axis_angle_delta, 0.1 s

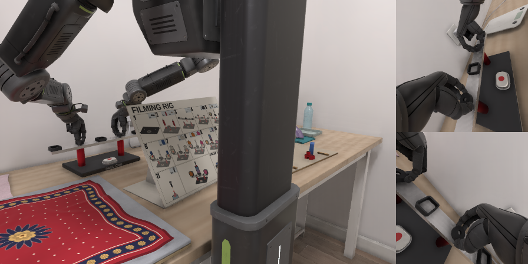R 593 -97 111, 0 0 -100, 100 9 0, 20, tips 7 22 104, 20 54 105, 5 55 105, -8 35 47, -18 35 43. L 587 75 113, 1 0 -100, -71 70 0, 19, tips 19 -25 104, 21 -58 106, 3 -55 105, -8 -35 48, -18 -34 43. Base. Camera -362 472 356, 66 -72 -22, -74 -67 1

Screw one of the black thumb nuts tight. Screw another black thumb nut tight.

right position: 0.0 0.0 0.1; rotation: -0.28 0.96 0.00 0.1; gripper: 2.1; thumb: 0.0 -0.1 0.0; index: 0.0 0.1 0.0; middle: 0.0 0.1 0.0; ring: 0.0 0.0 0.0; little: 0.0 -0.1 0.1
left position: -0.2 -0.2 0.0; rotation: -0.39 0.38 -0.84 0.4; gripper: 2.0; thumb: 0.0 0.1 0.0; index: 0.1 -0.1 0.0; middle: 0.0 -0.1 0.0; ring: 0.0 0.0 0.1; little: 0.0 0.0 0.0
base: 0.0 0.0 0.0
